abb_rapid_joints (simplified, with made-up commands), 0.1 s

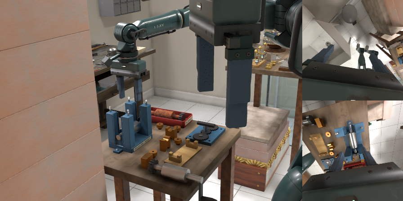R joints 88 53 -93 80 -90 84 156, 529 -342 171, 1 1 -100, 78 -62 0, 54. L joints -27 132 33 84 126 -92 17, 455 382 415, 0 0 -100, 0 -100 0, 110. Torso joints 420. Base. Camera 577 769 561, -10 -93 -35, -99 12 -4
T_ROB_R: MoveAbsJ [87.7,52.7,-93.2,80.2,-90.4,84.1,156.1], v10, fine, tool0;
T_ROB_R: g_MoveTo 54.3;
T_ROB_L: MoveAbsJ [-27.4,131.8,33.3,84.2,126.2,-92.3,16.8], v10, fine, tool0;
T_ROB_L: g_MoveTo 110.0;
Set_torso [420.4];
Set_base [0.0,0.0,0.0];

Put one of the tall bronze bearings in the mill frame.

T_ROB_R: MoveAbsJ [91.6,57.1,-92.1,87.8,-88.9,88.5,150.2], v400, fine, tool0;
T_ROB_L: MoveAbsJ [-27.3,131.8,33.7,84.0,126.1,-92.7,16.9], v20, fine, tool0;
Set_torso [418.2];
